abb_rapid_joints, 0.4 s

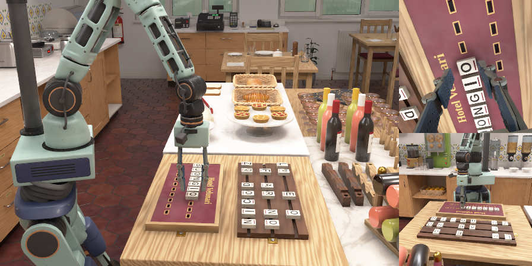R joints 0 25 -26 128 21 31 65, 375 -147 59, 0 -1 -100, -95 30 0, 47. Torso joints 403. Base. Camera 131 -1329 629, 21 92 -33, 97 -22 -1
MoveAbsJ [-0.2,25.3,-26.2,127.5,21.1,30.9,65.3], vmax, fine, tool0;
g_MoveTo 46.9;
Set_torso [402.7];
Set_base [0.0,0.0,0.0];

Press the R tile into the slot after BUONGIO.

MoveAbsJ [-1.1,28.9,-26.9,117.0,20.1,38.4,68.5], vmax, fine, tool0;
Set_base [0.0,-0.1,0.0];
